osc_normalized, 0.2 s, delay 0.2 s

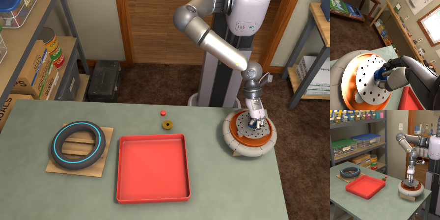R 567 -5 141, 0 0 -100, 96 30 0, 26, tips 13 20 104, 20 59 105, 5 58 105, -8 34 51. Base. Camera 1129 -301 984, -58 -3 -81, -5 100 0

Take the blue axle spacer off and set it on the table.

[0.000, -0.001, 0.082, 0.000, 0.000, 0.000, 0.72, 0.000, 0.000, 0.000, 0.000, 0.000, 0.000, 0.000, 0.000, 0.000, 0.000, 0.006, -0.003, 0.000, 0.000, 0.000]
